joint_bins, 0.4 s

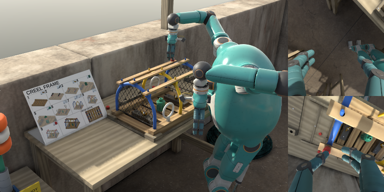R joints 92 109 -65 125 114 -93 -33, 316 -374 283, 0 0 -100, 31 95 0, 32, tips 0 -27 148, 12 22 146, -12 22 146. L joints 85 122 -65 130 -66 88 -69, 269 414 265, 0 1 -100, -16 -99 -1, 110, tips 0 65 145, 12 -63 146, -12 -63 147. Torso joints 477. Base. Camera 491 1551 955, 0 -90 -44, -100 0 0

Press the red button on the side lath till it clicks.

125 124 129 101 124 119 106 86 128 126 126 128 134 128 128 133 128 128 128 128 128 128 128 128 223 128 128 128 128 128 128 128 128 128 128 128 128 128
